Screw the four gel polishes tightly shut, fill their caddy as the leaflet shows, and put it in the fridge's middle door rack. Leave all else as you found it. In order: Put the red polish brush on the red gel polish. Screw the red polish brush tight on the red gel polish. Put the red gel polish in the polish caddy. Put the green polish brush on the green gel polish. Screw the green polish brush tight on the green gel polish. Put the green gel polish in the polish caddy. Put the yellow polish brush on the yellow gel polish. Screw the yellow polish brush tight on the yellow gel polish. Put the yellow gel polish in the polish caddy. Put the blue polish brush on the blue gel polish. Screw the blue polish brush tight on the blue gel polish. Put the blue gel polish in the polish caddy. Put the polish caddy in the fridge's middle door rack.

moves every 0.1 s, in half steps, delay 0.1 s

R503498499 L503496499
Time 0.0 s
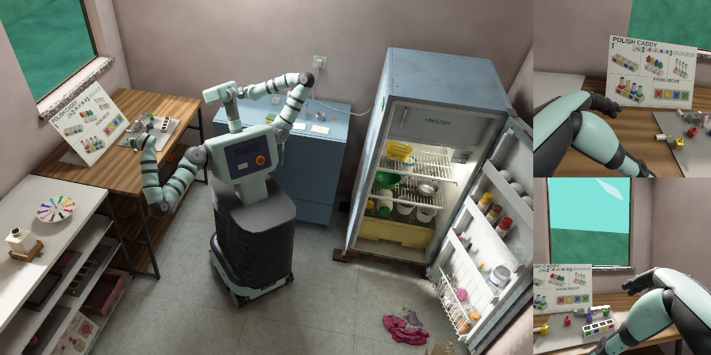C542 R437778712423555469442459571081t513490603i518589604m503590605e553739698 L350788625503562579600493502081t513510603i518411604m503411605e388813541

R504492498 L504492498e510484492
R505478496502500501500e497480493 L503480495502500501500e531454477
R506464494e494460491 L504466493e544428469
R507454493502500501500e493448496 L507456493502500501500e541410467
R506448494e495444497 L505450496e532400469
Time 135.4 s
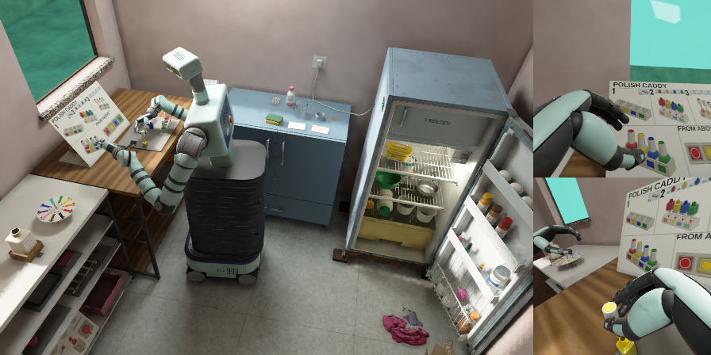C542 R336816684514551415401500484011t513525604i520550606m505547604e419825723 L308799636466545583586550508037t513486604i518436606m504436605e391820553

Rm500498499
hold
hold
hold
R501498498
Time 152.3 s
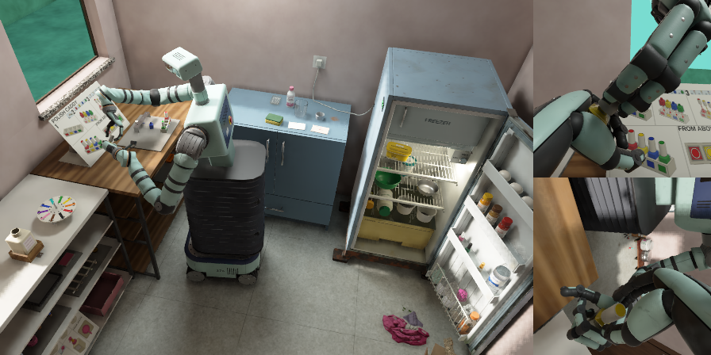C542 R317786631463574444593530479032t512517604i520561606m506561605e356776707 L308799636466545583586550509000t513486604i515479579m504471558e392820553

R504496501538426558500
R502496501539426557500
R502496501539426557500
R503496502538426558500e494474494
R503496502538426558500e495476504
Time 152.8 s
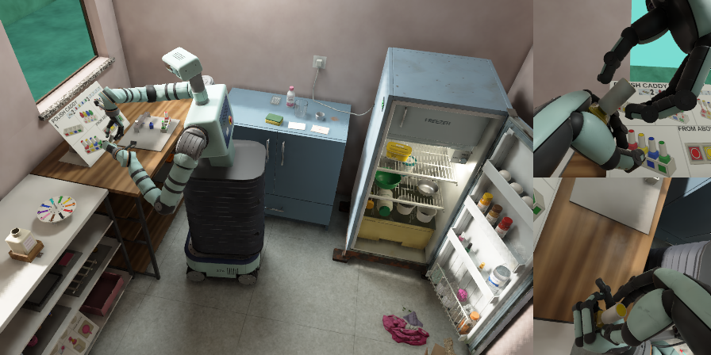C542 R317786631463574444549567555031t512517604i520561606m506561605e352766700 L308799636466545583586550509000t513486604i515479579m504471558e392820553

R503496502539426557500e499488509
R502496501539426557500e501500513
R502496501536428555500
R504498501525452535500
R504496501508484513500
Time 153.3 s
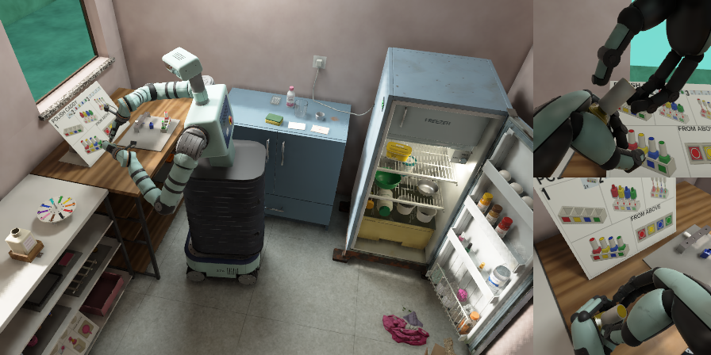C542 R317785631463574444466545583031t512517604i520561606m506561605e352765703 L308799636466545583586550508000t513486604i515479579m504471558e392820553

R502496501501498503500
hold
R504498501t500502500i500497500m500498500
R503498502492498497500t500507500i500494500m500492500
R501498503484492495500t500511500i500494500m500489500
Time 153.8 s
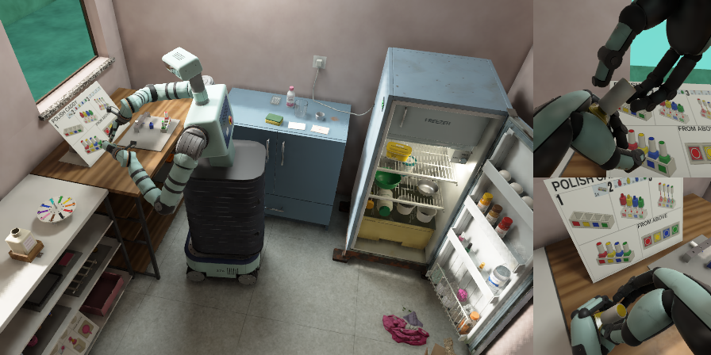C542 R317785631463574444462543582029t513518604i520559606m506560605e353767704 L308799636466545583586550508000t513486604i515479579m504471558e391820553

R499498502488494497500t500507500i500493500m500494500
R501498503t500504500i500494500m499496500
Rt500502499i499497499m499497499
Rt501511497i499495498m499493497
Rt501513496m500493497
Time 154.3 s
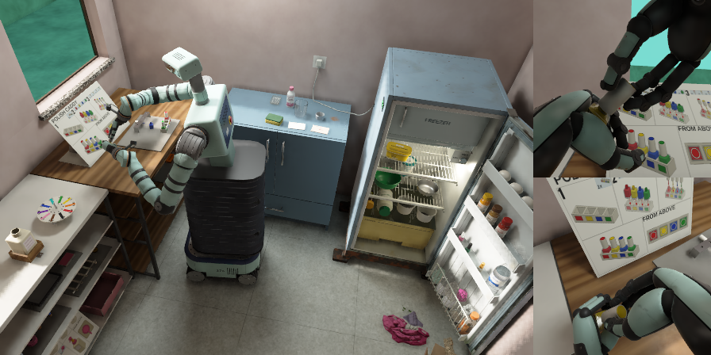C542 R317785631466571438460549577013t513525604i520551605m505552606e354772706 L308799636466545583586550508000t513486604i515479579m504471558e391820553

R502496501498500499500t501514495i499495498m500493497
R502496501492514487500t501516494i499494497m500491496
R503496502484534470500i499493497
R503496502480544461500t502516494m499490496
R502496501477546459500t502517494
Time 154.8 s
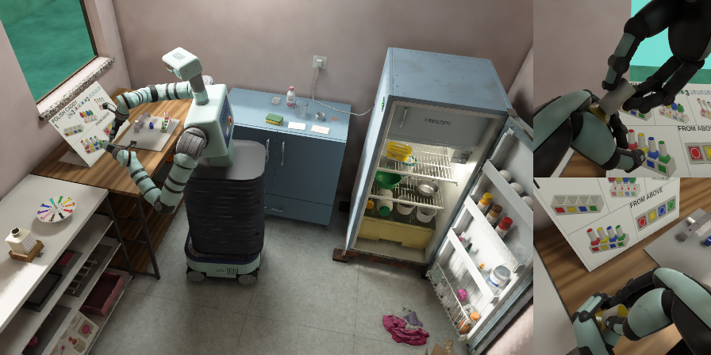C542 R317786631466570437482560578010t512528604i520550604m506551605e353768705 L308799636466545583586550508000t513486604i515479579m504471558e391820553

R502496501477546459500
R503496502477546459500
R503496502477546459500m500490495
R503496502477546459500t502515495i498494499m500491496
R503496502477546459500t502514495
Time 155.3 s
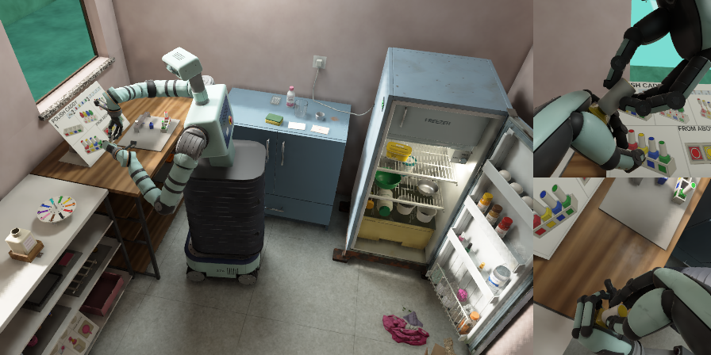C542 R317786631466570437541571557010t512528604i520550604m505551605e352761705 L308799636466545583586550508000t513486604i515479579m504471558e392820553

R502496501477546459500i499495498
R502496501477546459500t501513495m500492496
R503498502477546459500t501512496
R503496502477546459500
R503496502477546459500t501514495m500491496
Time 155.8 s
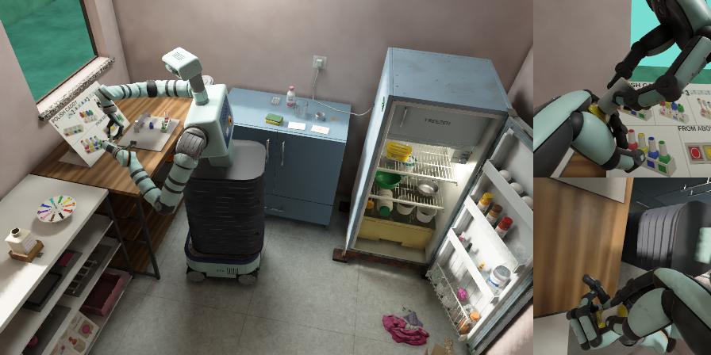C542 R317786631466570437584553513010t513528604i520550604m505551605e353763708 L308799636466545583586550508000t513486604i515479579m504471558e391820553

R503496502477546459500t501515495
R502496501477546459500
R502498501477546459500i498494498
R504498501477546459500
R504496501477546459500
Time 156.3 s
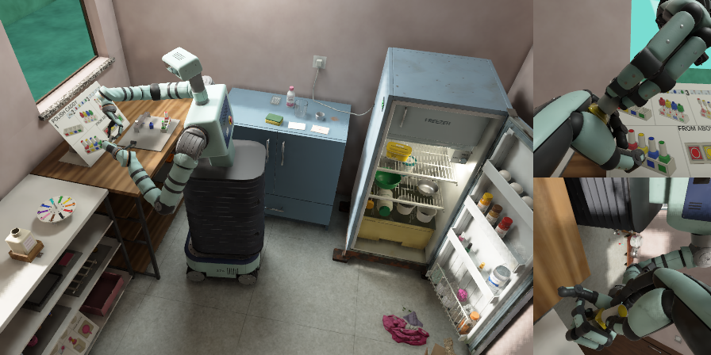C542 R317786631466570437593512464010t512528604i520550604m505551605e356771714 L308799636466545583586550508000t513486604i515479579m504471558e391820553

R502496501476546460500
R503496499476546460500
R504496501477546459500
R504498501477546459500
R503498499476546460500
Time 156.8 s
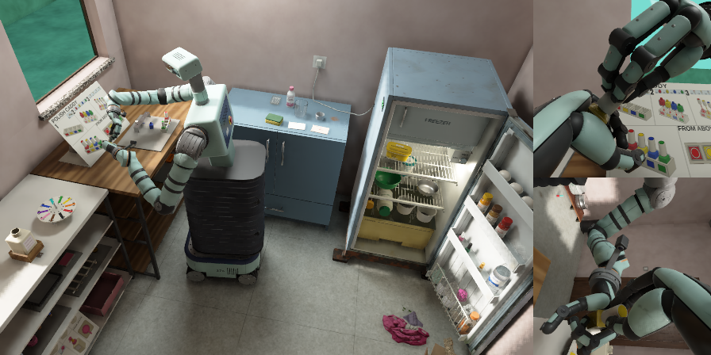C542 R317786631466570438563468429010t512528604i519550604m505551605e362782722 L308799636466545583586550508000t513486604i515479579m505471558e391820553

R502496501476546460500
R502496501477544461500
R503496499484530473500
hold
hold
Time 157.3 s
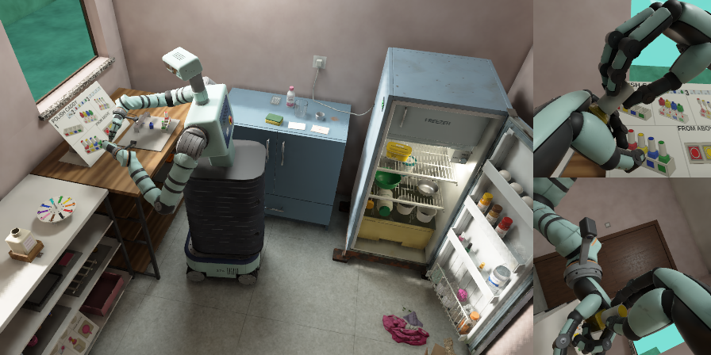C542 R317786631466570437521441422010t512528604i519550604m505551605e370790729 L308799636466545583586550508000t513486604i515478579m504471558e391820553

R503494499t500513496i499496499m500492497
Rt500505499i500498500m500497499
Rt500499500i500501500m500501500
R502496501502496504500
R502496501514472526500t500499500i500502500m500502500
R503498499528444549500t500499500i500502500m500502500
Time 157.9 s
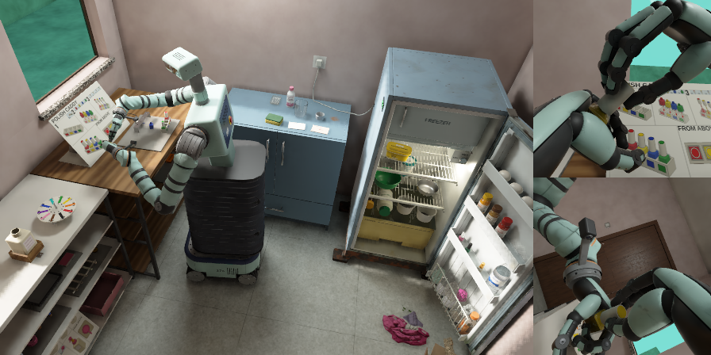C542 R317786631466570437523441422014t512525604i520551605m505552606e370789729 L308799636466545583586550508000t513486604i515478579m504471558e391820553

R501498498533434560500t500496500i500505500m500505500
R501498498532432561500t500494500i500507500m500506500
R503496499534432561500
R502496501534432561500
R503496499534432561500
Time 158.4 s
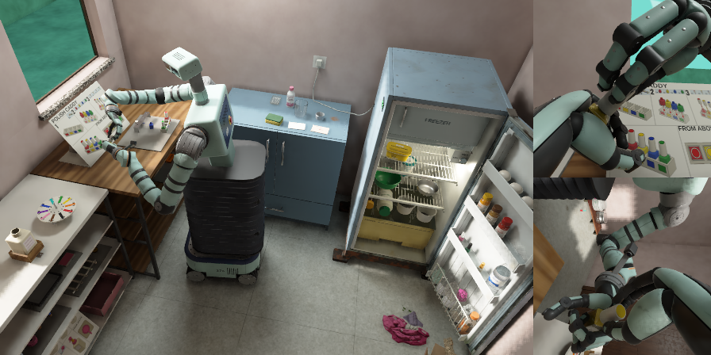C542 R317786631466569437584492446026t512520604i520558605m506559606e359778718 L308800636466545583586550509000t513486604i515479579m504471558e392820553

R503496499536432562500
R503496499536432562500
R502496501534434561500
R502496501534434561500
R502498501534434561500
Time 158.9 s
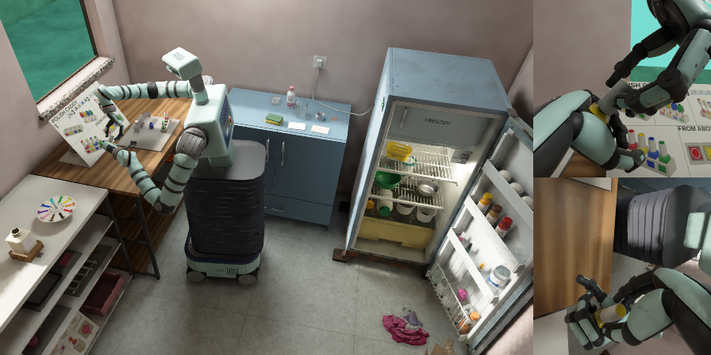C542 R317786631466570437584553514028t512519604i520559605m506559606e353764708 L308799636466545583586550509000t513486604i515478579m504471558e392820553

R503498502533434560500
R504496501533434560500
R503496499533434560500
R503496499532434561500
R503496499532432561500
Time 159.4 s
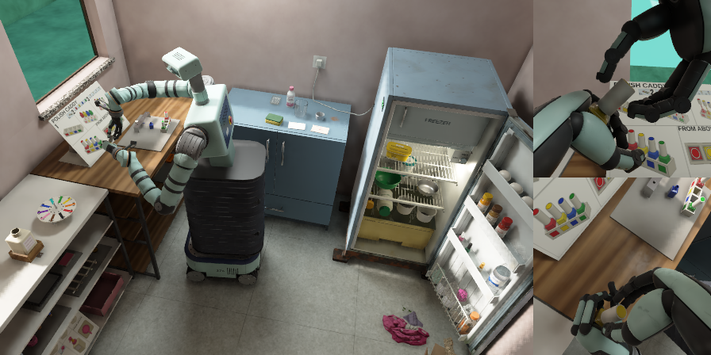C542 R317786631467570437515570570028t512519604i520559605m506559606e352762705 L308799636466545583586550508000t513486604i515478579m504471558e392820553

R502498501531438556500
R503498502519464534500
R504496501507490512500
R503498499
hold
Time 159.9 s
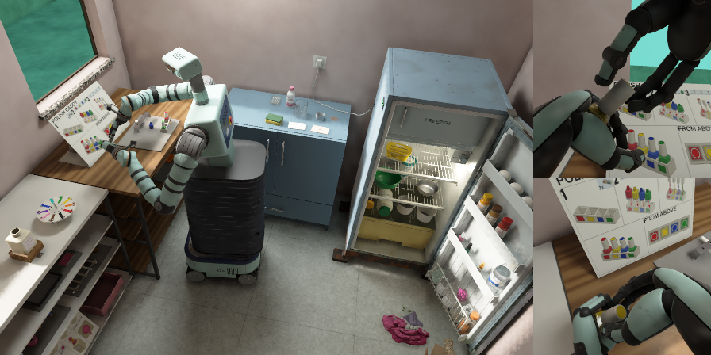C542 R317785631466571438458548577028t512519604i520559605m506559606e354771706 L308799636466545583586550508000t513486604i515478579m504471558e391820553

Rt500504500i500499500m500496499
R502496501498502499500t500506500i500493500m500494499
Ri500491500m500495500
R504498501497500501500t500505500i500496500m500496500
R504498501t500504500i500496500m500496500
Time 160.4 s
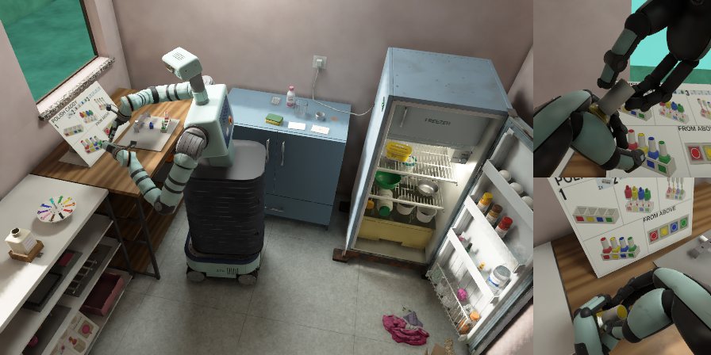C542 R317785631466570438459549577018t512524604i520554605m506555605e354771706 L308799636466545583586550508000t513486604i515478579m504471558e392820553

R502496501t500504500m500496500
Rt501510497i499496499m500495498
Rt503522491i499491496m499490495
R503496499499504497500t504527487i498488495m499487493
R503496502490520482500t503523489i498489496m499488494
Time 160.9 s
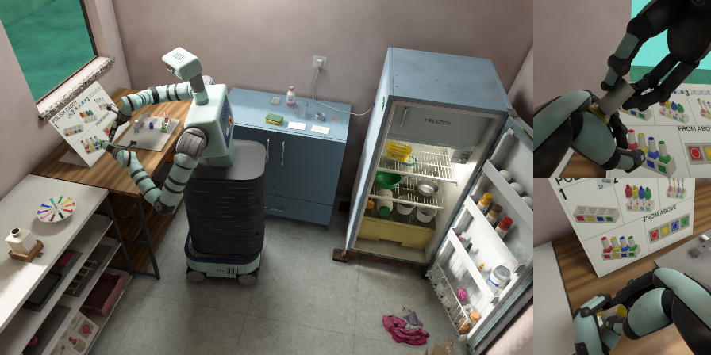C542 R317785631466570437459549577011t513528604i520550605m505552605e354771706 L308799636466545583586550508000t513486604i515478579m504471558e391820553

R503498502481536466500t503524490i498488496m499486494
R502496501478544460500t502520491i498489496m499487494
R502496501477546459500t501517494i499491497m500490496e494476494
R503496502477546459500t501514495i499493498m501491496
R503496502477546459500
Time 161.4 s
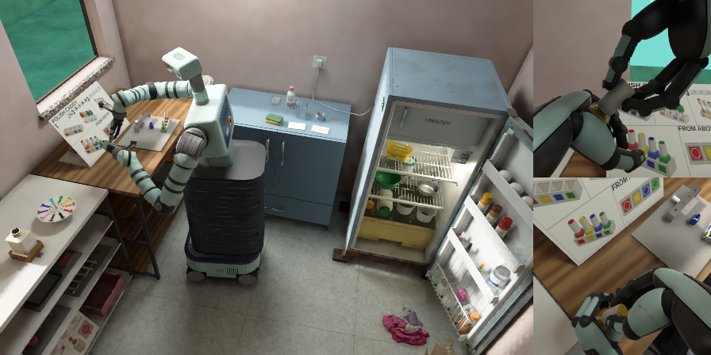C542 R317786631466570437502567574009t513529604i520550605m504552605e352764705 L308799636466545583586550508000t513486604i515479579m504471558e392820553

R503496502477546459500t501512496i499495498m500493497
R503496502477546459500t501513496m499492497
R502496501477546459500t501511497i499496499m499493498
R502498501477546459500
R503498502477546459500m500493497
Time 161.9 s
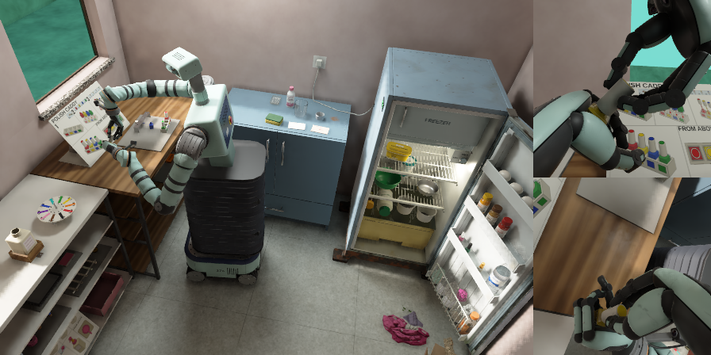C542 R317786631466570437559568544010t513528604i520550605m505552605e352761706 L308799636466545583586550508000t513486604i515479579m504471558e391820553

R503496502477546459500t501510497
R502496501477546459500t500509497m500494497
R502498501477544459500t500508497i499497498
R503498499477546459500i499497499m499495498
R503496499477546459500
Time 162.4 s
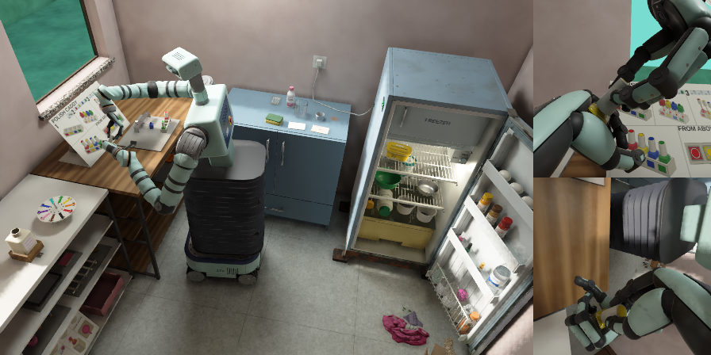C542 R317786631466570437591541496011t513527604i520550605m506552605e353766710 L308799636466545583586550508000t513486604i515479579m504471558e391820553

R503496502476546460500t501512496i499495499m499493497
R503498502476546460500t501515495i499493498m500491496
R503498499477546459500
R503496499477546459500
R503496499476546460500
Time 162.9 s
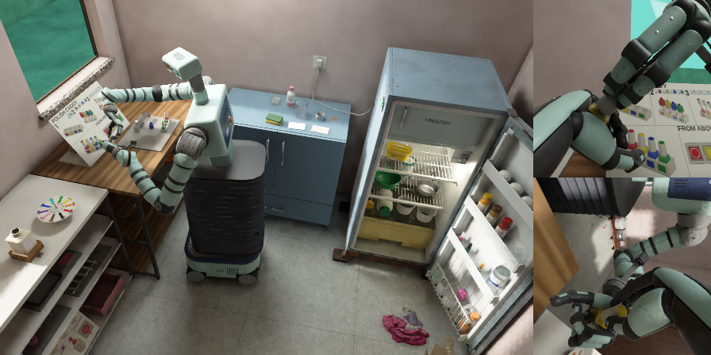C542 R317786631466570438586497450010t513528604i520549605m506552605e358776717 L308799636466545583586550508000t513486604i515479579m504471558e391820553

R503496499474546459500
R502498501474546459500t501513496i498495498m499492497
R502496501476546460500
R503496499477546459500
R503496499477542461500t501513496
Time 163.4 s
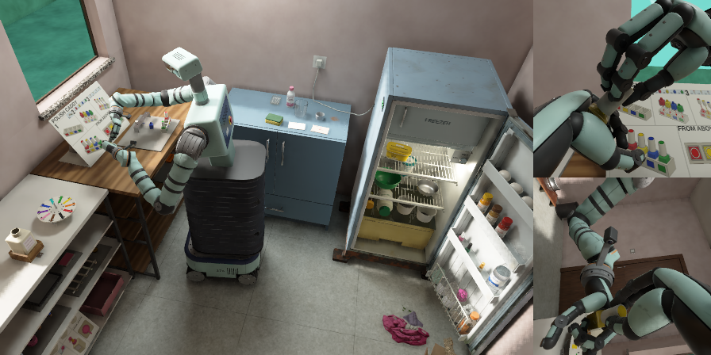C542 R317786631466570437547455424010t513527604i520550605m506551605e366787725 L308799636466545583586550508000t513486604i515478579m505471558e391820553

R503496499486526477500m499493496
R503496499494508494500m499493497
hold
hold
Rt500507498i500498499m500497498
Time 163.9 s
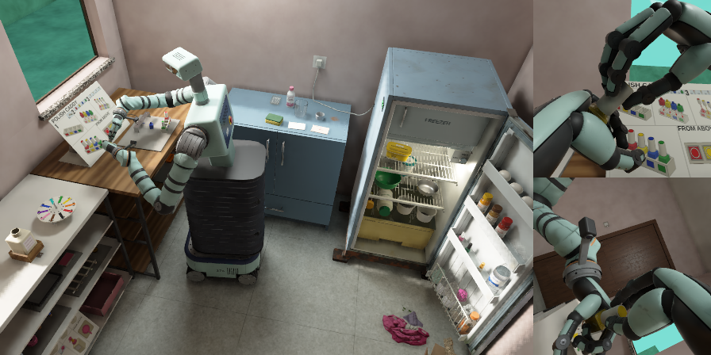C542 R317786631466569437521440423010t513527604i519549605m505551605e370791729 L308799636466545583586550508000t513486604i515478579m505471558e391820553

Rt500499500i500499500m501500500
R504496501i500501500m500501500
R504496501502496504500t500499500i500502500m500502500
R502498501516472527500t500499500i500503500m500502500
R500498500528446549500t500498500i500503500m500503500
R501498498532434557500t500493500i500507500m500506500
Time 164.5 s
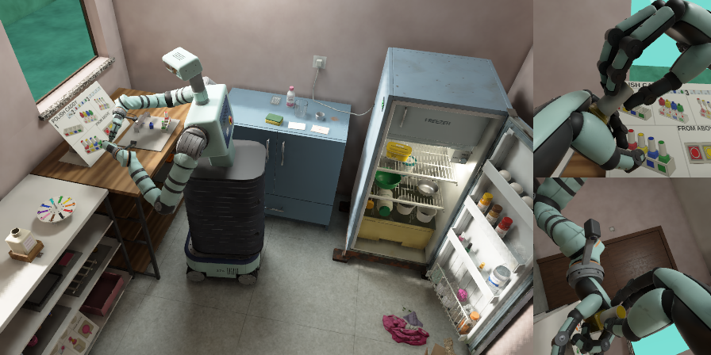C542 R317786631465570437534447422015t513525604i520552605m505553605e368789727 L308799636466545583586550508000t513486604i515478579m504471558e391820553

R501496498534432561500t500494500m500506500
R503496499534432561500t500497500
R503496499534432561500i500502500
R503496499536432562500
R502496501536432562500
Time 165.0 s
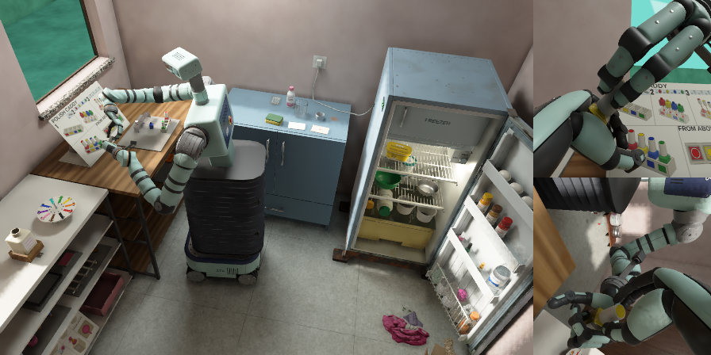C542 R317786631466569436590505457027t513519604i520559605m505560605e357775716 L308800636466545583586550509000t513486604i515478579m504471558e392820553

R502496501534434561500
R503496499534434561500
R503496499534434561500
R502496501534434561500
R503496502534434561500
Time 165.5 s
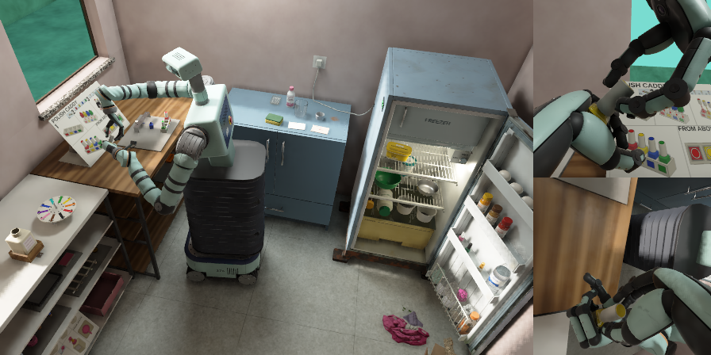C542 R317786631466570437574561527028t513519604i520559605m505560605e352763707 L308799636466545583586550509000t513486604i515478579m504471558e392820553

R503496499533434560500
R503496499533434560500
R503498499532434561500
R503498499532434561500
R503496502531440556500e513560502
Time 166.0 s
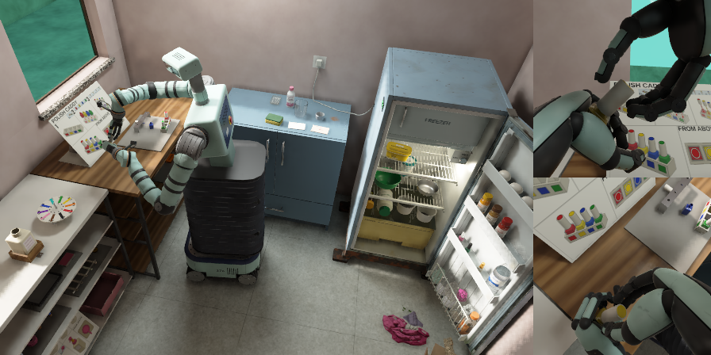C542 R317786631466570437497566575028t513519604i520559605m505560605e352764705 L308799636466545583586550508000t513486604i515479579m504471558e392820553

R503496502519464534500
R503498499507488512500
hold
hold
R503498502498502499500t500503500i500498500m500497500
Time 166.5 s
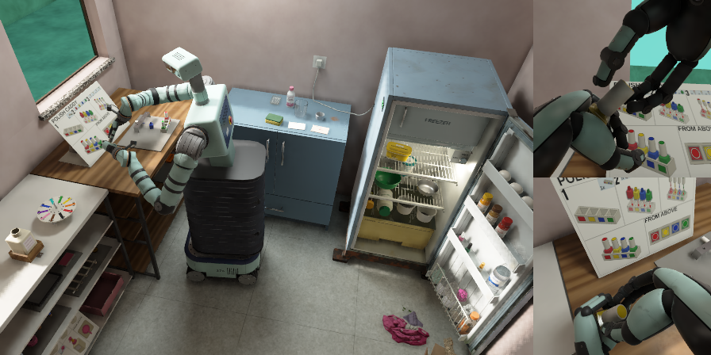C542 R317785631466570438458548577028t513519604i520559605m505560605e354772705 L308799636466545583586550508000t513486604i515478579m504471558e391820553

R503498502498504499500t500509500i500493500m500491500
Rt500507500m500493500
Rt500509498i500497499m500496498
Rt500501500i500499500m500498500
Rt500499500i500497501m500499500
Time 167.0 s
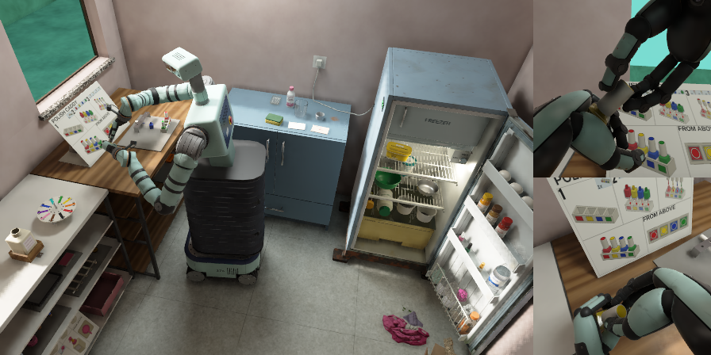C542 R317786631465570438460549577014t513526604i520553605m505553605e354772705 L308799636466545583586550508000t513486604i515478579m504471558e391820553

Ri500497501m500501500
R502496501497502498500i500496500m500501500
R503498499489518483500t501513496i499495498m500493497
R503498499483536467500t502523491i498491496m500488495
R502496501478544460500t502520493m500490496
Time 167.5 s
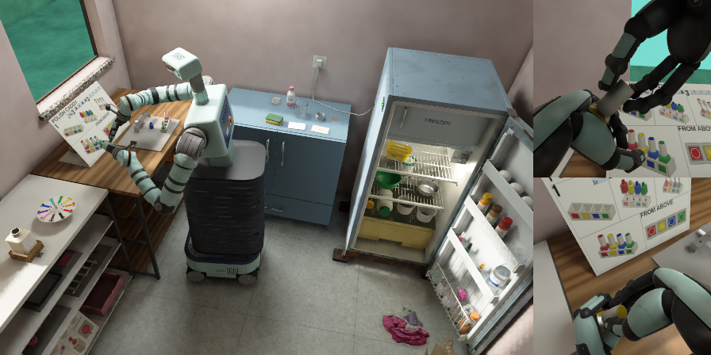C542 R317786631466570437468554578012t513526604i520550605m505553605e354771705 L308799636466545583586550508000t513486604i515479579m504471558e391820553

R503496502477546459500t503521492i499491496m499489495
R503496502477546459500t503524490i498490496m499487495
R503496502477546459500t504526488i498488495m499486494
R503496502477546459500t503523490i498490496m499487494 Li500500499m500496497
R502496501477546459500t503526488i498488495m499486493 Li500500498
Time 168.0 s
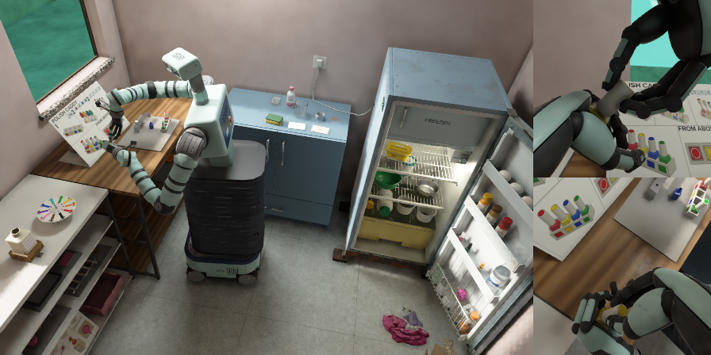C542 R317786631465570437526571565009t513529604i519550605m505552605e352762705 L308799636466545583586550509000t513486604i515479579m504471558e392820553

R502496501477546459500t503523490i498490496m499487494 Li500501497m501496497
R503496502477546459500t502519492i498491497m500488495 Li500501497
R503498502477546459500 Lm501497495
R503498502477546459500 Li500500498m501498494
R503496502476546460500 Lm500499493
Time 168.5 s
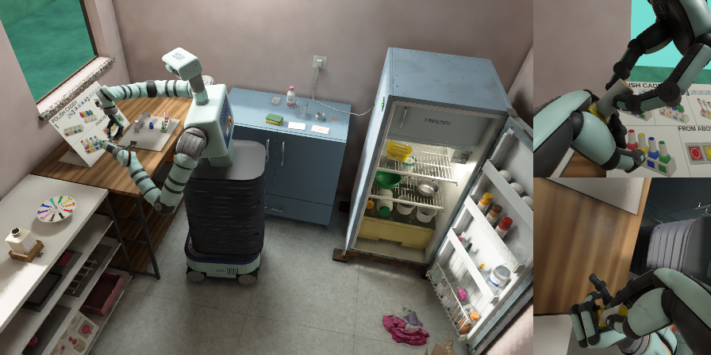C542 R317786631465570438576560526009t513529604i519550605m505552605e352762707 L308799635466545583586550508000t513486604i515479575m505469559e391820553

R502496501476546460500i499491496m500489494 Lm500499492
R503496499475544458500t502518492 Lm499499492
R504498501475546458500t502518493 Lm499498493
R503498502476546460500t502519492i498492497 Lm498498494
R502496501476546460500t503521491i498491497m499487494
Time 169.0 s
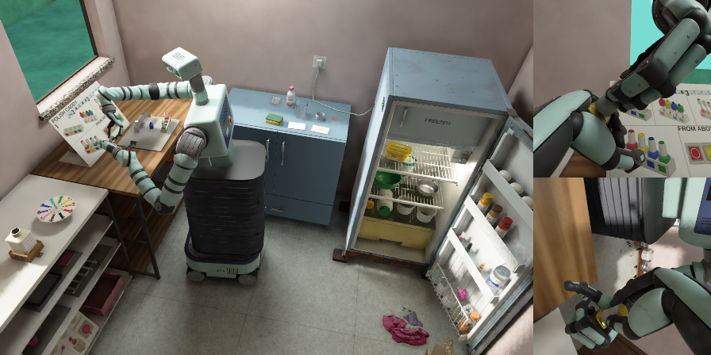C542 R317786631466570437594525476009t512529604i520549604m506552605e355770713 L308799635466545583586550508000t513486604i515479574m504471557e391820553

R503496499477546459500t505524489i498490496m499485493
R503496499477546459500t506527487i498489495m499483492
R503496499475546458500t507528486i497489495m498482491
R503496499474546459500t509528486
R503494499476546460500i498491496
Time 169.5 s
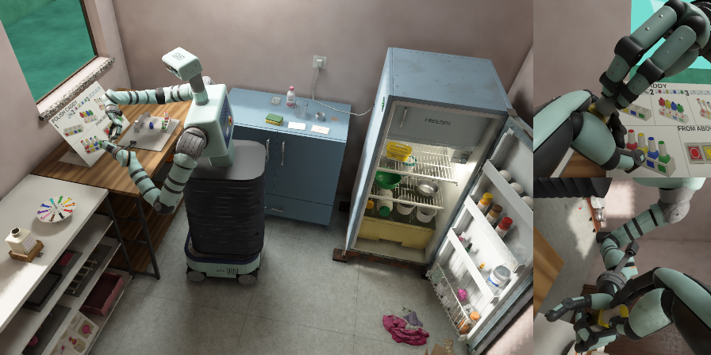C542 R317786631466570438574479436008t508530603i520547604m506553605e361781720 L308799635467545583587549508000t513486604i515479574m503472557e391820552

R503494499477546459500i498490496m504485492
R503494499475548458500e533540519
R503494499476544463500t512525488
R503494499484526477500t509523488i496492496m505488494
Rt510521490i496493497m505489495
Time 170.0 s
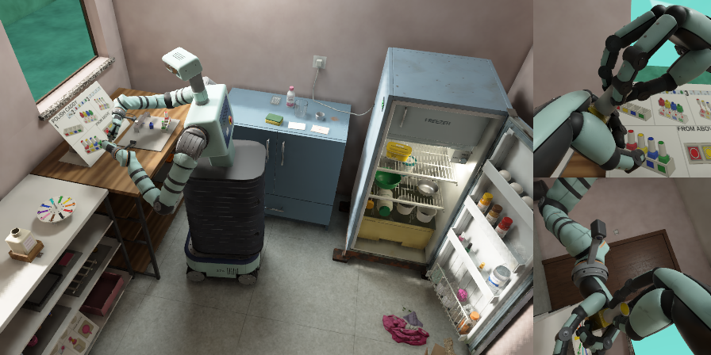C542 R317786631466570438526443422002t505533602i521546604m499550604e370791727 L308799635467545583587549508000t513486604i515479574m503472557e391819552

R501494498498502499500t510519491i497494497
Rt511517493
Rt511516494i497495498m502486494
Rt508512496i498497499m501489496
Rt503504499i499499500m500496499
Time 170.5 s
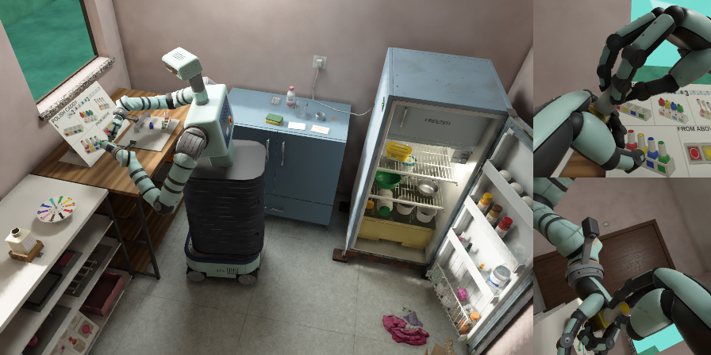C542 R317786631466569437521440423003t504534601i522546603m503554606e371792727 L308799635467545583587549508000t513486604i515479574m504472557e391819552

Rt500500499i500501500m499500500
Rt500499500i500502500m500501500
R502494501t501500500i500503500m500502500 Lm501496498
R502494501502500501500t501500499i500503500m500503500 Lm502495499
R503496499501504498500t502495500i500506500m500506500 Lm503495500
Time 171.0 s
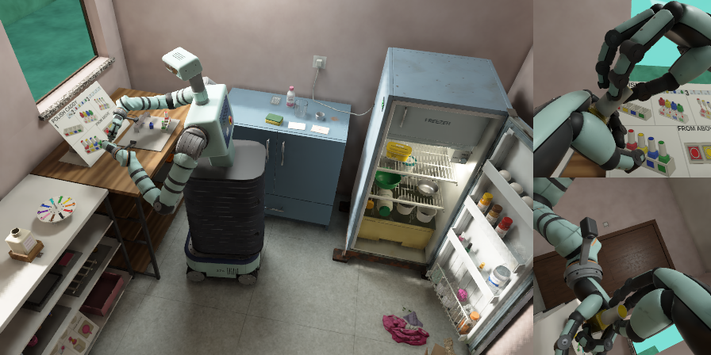C542 R317786631466569437521440423010t503529602i522549604m503555606e371792727 L308799636467545583587549508000t513486604i515479574m504471558e391820552

R501498498499526483500t506488501i500512500m501509499 Lm502495498
R501500498496548466500t509486502i499512501m502506499e506484528 Lm501497496
R503498499486556460500t507492502i498507501m502502500
R506496499476556460500m502499500e529556481
R504498498473554461500
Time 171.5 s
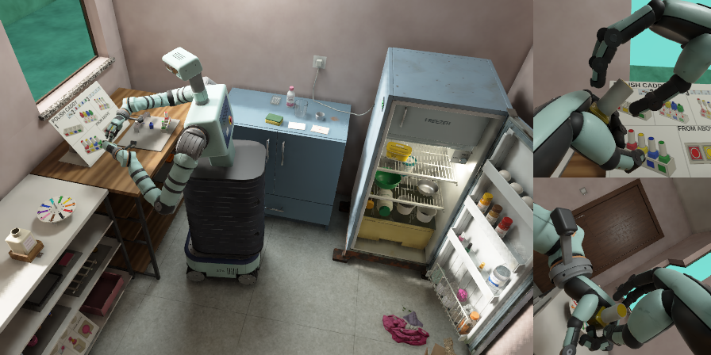C542 R317786631463574444484436425033t511517604i521562605m504563605e372791731 L308799636466545583586550508000t513486604i515479574m506468560e392820553

R501498498471556460500
R499498502468550458500
R498500503462542456500
R499502504453530455500
R499504504445518457500
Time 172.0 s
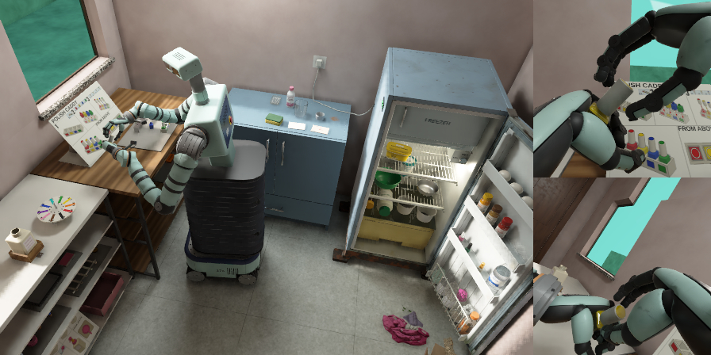C542 R317786631466571438430437466033t512516605i520562605m505562605e383812715 L308799636466545583586550508000t513486604i515479574m506468560e391820553

R498506506439514462500
R501508506436514466500e555538471
R502508504435516472500e552530486
R503508502433520478500e554528483
R504506501433522482500e564530460
